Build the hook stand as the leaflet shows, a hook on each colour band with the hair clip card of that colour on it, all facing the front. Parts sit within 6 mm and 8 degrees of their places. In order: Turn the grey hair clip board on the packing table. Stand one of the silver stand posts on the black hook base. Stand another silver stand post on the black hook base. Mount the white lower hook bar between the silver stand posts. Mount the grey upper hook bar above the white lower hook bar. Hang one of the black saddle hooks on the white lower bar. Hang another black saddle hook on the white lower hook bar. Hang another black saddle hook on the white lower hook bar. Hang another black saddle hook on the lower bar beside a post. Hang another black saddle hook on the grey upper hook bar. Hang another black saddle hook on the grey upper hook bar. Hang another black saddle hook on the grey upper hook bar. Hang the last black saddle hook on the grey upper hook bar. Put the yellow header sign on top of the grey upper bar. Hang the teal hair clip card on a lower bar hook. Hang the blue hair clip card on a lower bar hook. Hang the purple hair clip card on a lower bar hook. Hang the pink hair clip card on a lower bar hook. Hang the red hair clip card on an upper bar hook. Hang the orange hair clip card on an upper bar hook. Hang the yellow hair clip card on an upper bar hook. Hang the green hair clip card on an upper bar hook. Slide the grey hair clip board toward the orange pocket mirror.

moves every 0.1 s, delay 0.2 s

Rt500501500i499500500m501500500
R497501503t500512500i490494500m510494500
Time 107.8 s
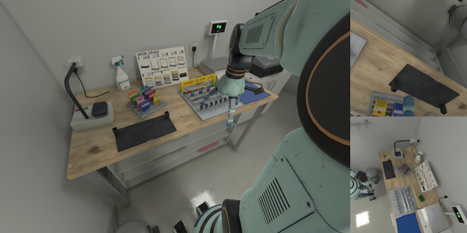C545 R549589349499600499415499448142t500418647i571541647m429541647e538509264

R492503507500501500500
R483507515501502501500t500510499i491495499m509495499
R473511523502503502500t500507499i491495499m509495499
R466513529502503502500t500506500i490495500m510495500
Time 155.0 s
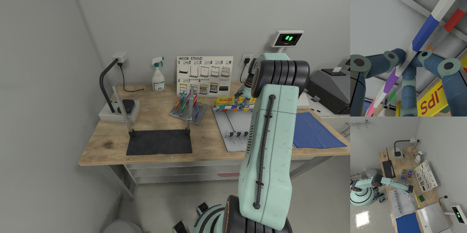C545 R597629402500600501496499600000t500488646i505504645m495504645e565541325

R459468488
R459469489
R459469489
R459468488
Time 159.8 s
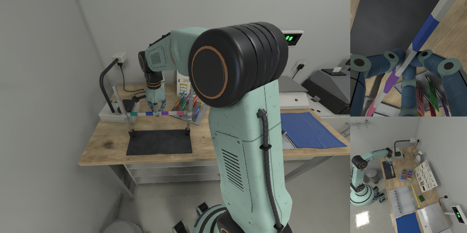C545 R479613366500600497496503600000t500488646i505504645m495504645e522521297

R500505500
hold
hold
R500500500t500494498i502500498m498500498
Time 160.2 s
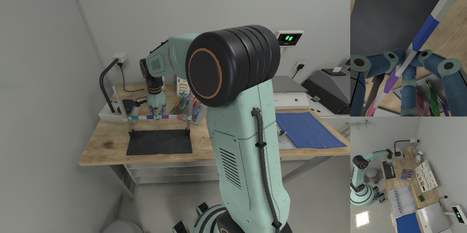C545 R479617366500600497496503600000t500488646i505504645m495504645e521522298

Rt500491497i508504500m492504500
Rt500491497
Rt500489498i509506501m490506502
Rt500493502i511506502m489506502
Rt500498504
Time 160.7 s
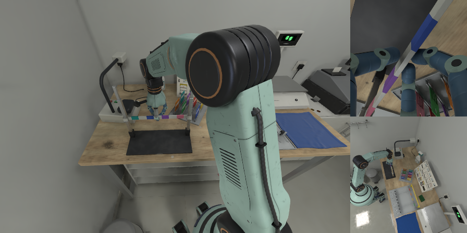C545 R479617366499600497496503600016t500479643i511507645m488507645e521522298

Ri506503501m495503501
hold
hold
hold
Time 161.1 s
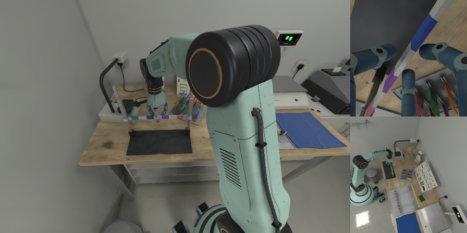C545 R479617366499600497496503600033t500475646i521512647m479512647e521522298

R500497500t500504500i496498500m504498500
R500493500
R501488501t500502500i497498499m503498499
R504484503501500500500t500510496i486492493m514492493
R513486512502499500500t500504499i494497498m506497498
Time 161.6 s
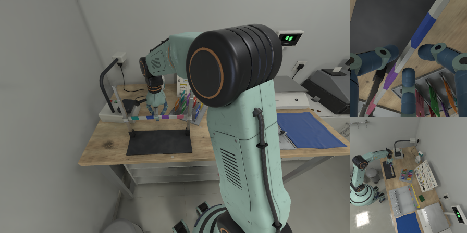C545 R479615366499600497496503600026t500479646i518510647m482510647e521522298

R522490521502499499500t500509496i489493494m511493494
R530496529503499499500t500496503i507504504m493504504
R537500533504498499500
R541502532504498499500
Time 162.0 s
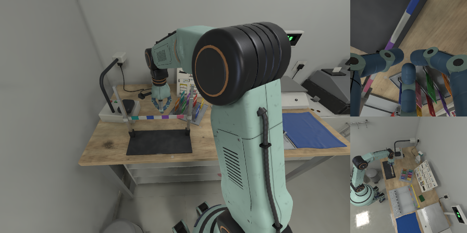C545 R488610375500600500494500600007t500486644i509505642m491505642e524522299

R543505528503499499500t500498500
R545508524503500499500
R546510521
R549512517
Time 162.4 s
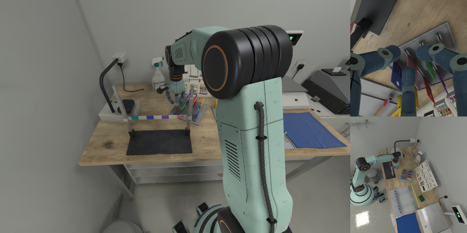C545 R504612387500600504493496600023t500480647i517510647m483510647e528523303

R550514515
R551514513
R550514513
R549515513501501500500
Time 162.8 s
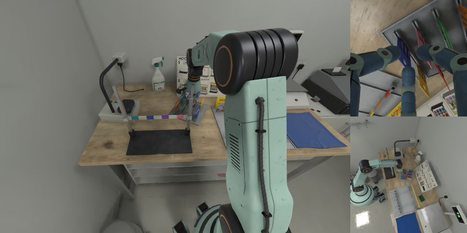C545 R529618395500600506493494600023t500480646i517510647m483510647e536525309

R551515513
R551514513
R551515513
R550514513
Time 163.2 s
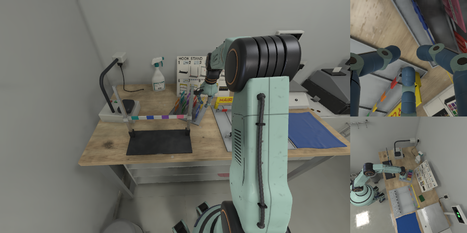C545 R548624400500600506494494600023t500480646i517510647m483510647e541528314

R551514514
R550514514501501500500
R550515513
R550514513
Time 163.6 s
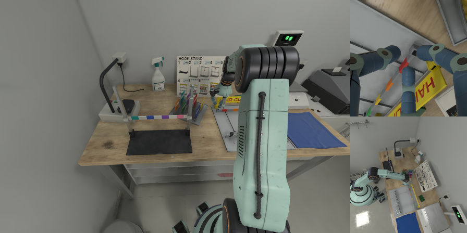C545 R574631407499600506494494600023t500480646i517510647m483510647e554537323

R550514513
R550515513500501500500
R549515513
R545513512
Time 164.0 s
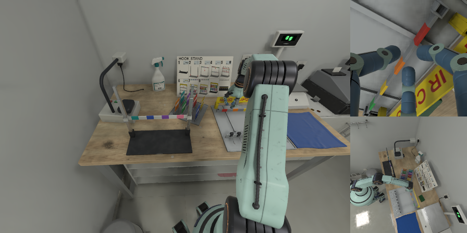C545 R596637413499600506495494600023t500480646i517510647m483510647e566549331

R538511510
R527508507
R515504504
R507502502
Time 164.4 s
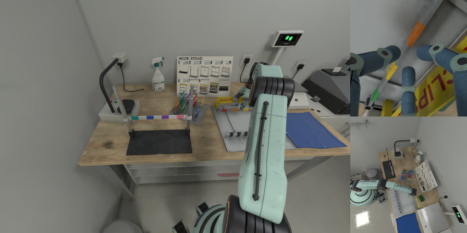C545 R612642417499600506495494600023t500480646i517510647m483510647e576562335

hold
hold
hold
R500504500
R500508501
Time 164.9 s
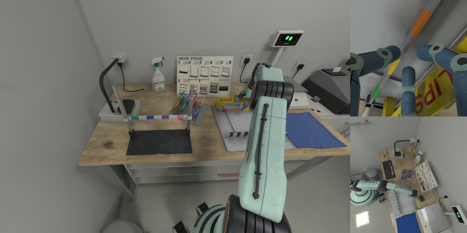C545 R614643417499600507495493600023t500480646i517510647m483510647e578563336

R500515501
R501519501
R501517501
R500511500
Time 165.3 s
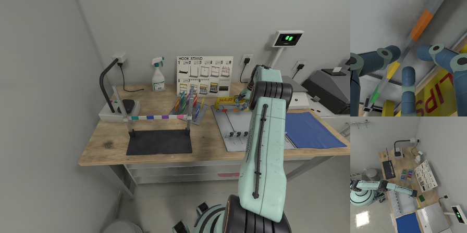C545 R614646418499600507495493600023t500480646i517510647m483510647e578565337

R500505500
hold
hold
Rt500504501i495497500m505497500
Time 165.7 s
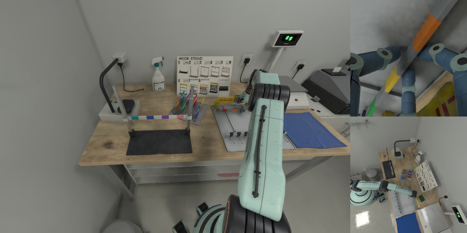C545 R615652418499600507495493600023t500480646i517510647m483510647e578567337

hold
Rt500505500i495497500m505497500
Rt500506500i495497500m505497500
Rt500506500i495497500m505497500
Rt500501500i495497500m505497500
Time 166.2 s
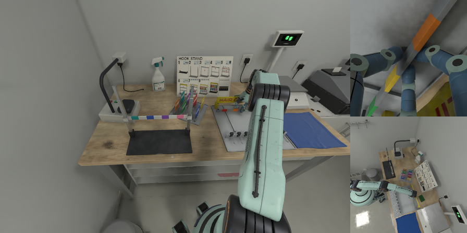C545 R615652418499600507495493600013t500485647i512507647m488507647e578567337

Ri494496499m501499499
Rt500502499m502498499
Rt500515493i487492491m514491491
Rt500525486i477485480m525485480
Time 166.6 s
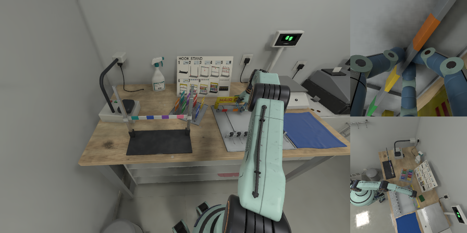C545 R615652418499600507495493600007t500486648i508505648m491506648e578567337

Rt500531479i470481470m532480470
R500496500i471481472m531481471
R500492500t500529481i471481471
R499485499t500528481
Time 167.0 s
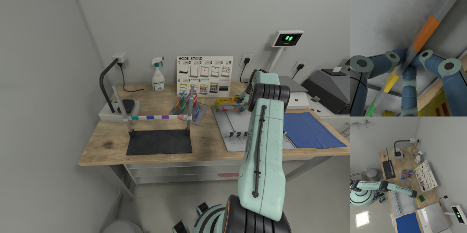C545 R615652418499600507495493600001t500489647i505505646m494505645e578567337

R496479498500501500500
R489473493
R481470488
R472467483499501499500
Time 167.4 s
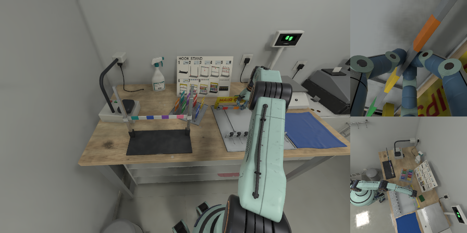C545 R614646417499600507496493600000t500489646i505505646m495505645e577564336

R466468479498502499500
R464467478
R464468478499501500500
R464467477499502500500
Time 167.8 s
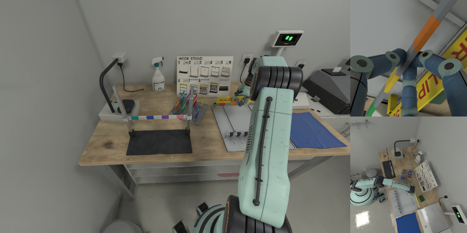C545 R601630409501600506498494600000t500489646i505505646m495505645e566543326

R463467477498502500500
R464467478498502500500
R464467479
R463468480498501500500
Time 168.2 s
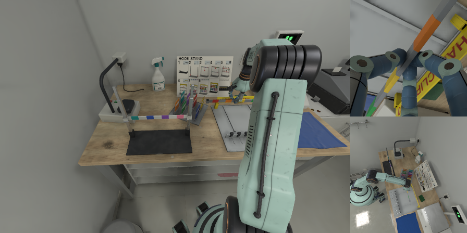C545 R587617400501600505500495600000t500489646i505505646m495505645e558532318

R462467481
R460468483
R459469485498499501500
R459470488498498501500
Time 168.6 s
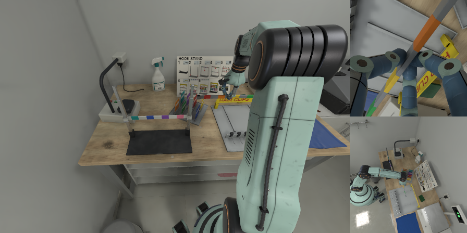C545 R568601391502600504501496600000t500489646i505505646m495505645e547521303

R457470490498497501500
R456470491498497501500
R457471491499497501500
R457471491499497502500
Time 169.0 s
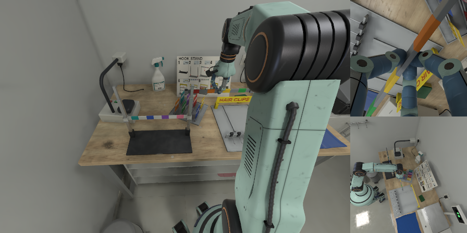C545 R552590386502600502499498600000t500489646i505505646m495505645e542518298

R456471490498498502500
R457471491498498501500
R457472491499497501500
R455476490499498502500
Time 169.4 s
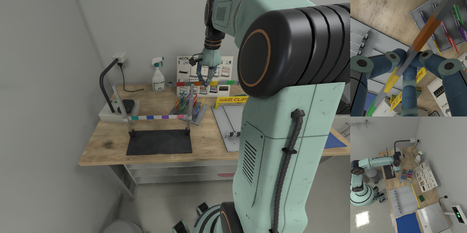C545 R533577381501600500495500600000t500489646i505505646m495505645e538516294

R455481489499499502500
R453486488
R452491487499500500500
R452496486499501500500
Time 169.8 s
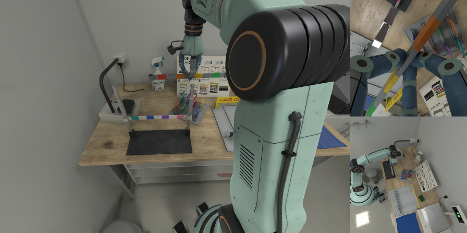C545 R510565376499600499492501600000t500489646i505505646m495505645e532517293

R451500485500502501500
R456503486500502501500
R463504489500502500500
R474503493
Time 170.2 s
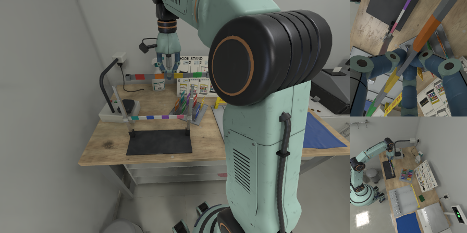C545 R492564370500600499493501600000t500489646i505505646m495505645e528518293

R484502495500501501500
hold
R499500499
hold
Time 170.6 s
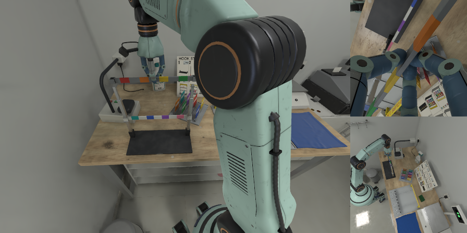C545 R479565366501600499495501600000t500489646i505505646m495505645e524519294

hold
R500501500
R500502500499500500500
R500504501498500500500
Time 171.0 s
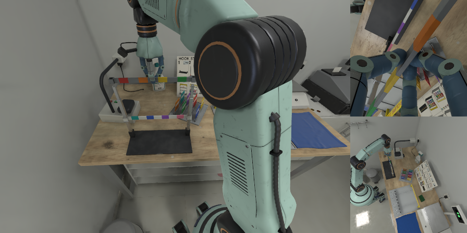C545 R479565366500600499496501600000t500489646i505505646m495505645e524519293

R499507501497500500500
R499509501
R500510500498499500500
R501514500
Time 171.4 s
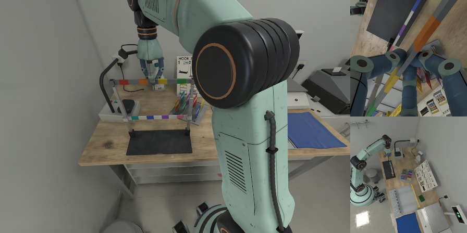C545 R479568366500600496496504600000t500489646i505505646m495505645e523520295

R500519500500500500500
R500523500
R500524500
R500521500
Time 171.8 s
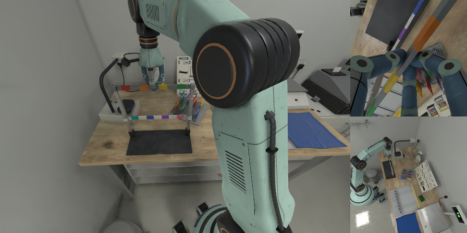C545 R479576366500600495495505600000t500489646i505505646m495505645e524519295

R500517500
R500512500
R500507500
R500503500
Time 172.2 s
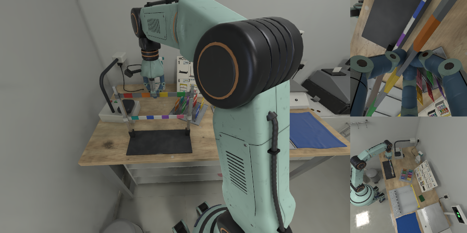C545 R479584366500600495495505600000t500489646i505505646m495505645e524519294

hold
hold
R500500500t500496497i503499497m499499497
Rt500491498i508503500m492503500
Rt500491497i508503500
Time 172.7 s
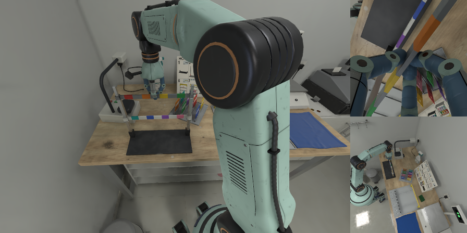C545 R479585366500600495495505600000t500489646i505505646m495505645e524519294

Rt500490497i510506502m489506502
Rt500491501i511506502m489506502
Rt500496503
hold
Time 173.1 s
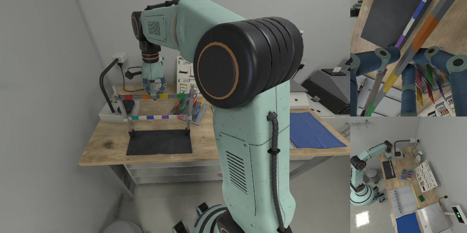C545 R479585366500600495495505600018t500479643i513508645m487508645e524519294

hold
Rt500501501
hold
hold
hold
